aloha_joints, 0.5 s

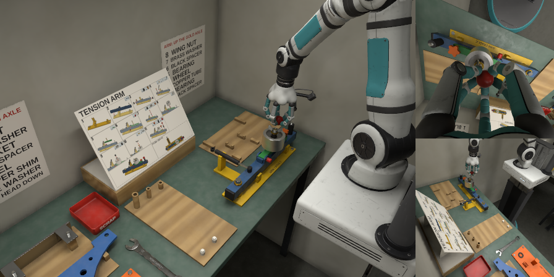R joints 28 15 125 1 40 -85, 430 -195 230, 1 0 -100, 56 83 1, 27, tips 0 -22 146, 22 -7 146, 13 17 146, -12 17 147, -20 -7 146. Torso joints 834. Base. Camera -17 802 953, 49 -62 -61, -78 -63 2
[0.489, 0.256, 2.189, 0.011, 0.690, -1.477, 0.17, 0.000, -0.022, 0.146, 0.022, -0.007, 0.146, 0.013, 0.017, 0.146, -0.012, 0.017, 0.147, -0.020, -0.007, 0.146, 0.834, 0.000, 0.000, 0.000]

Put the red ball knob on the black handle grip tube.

[0.676, 0.463, 1.972, -0.006, 0.703, -2.331, 0.07, 0.000, -0.002, 0.134, -0.006, 0.000, 0.129, -0.004, -0.005, 0.128, 0.005, -0.009, 0.128, 0.007, 0.003, 0.128, 0.834, 0.000, 0.000, 0.000]
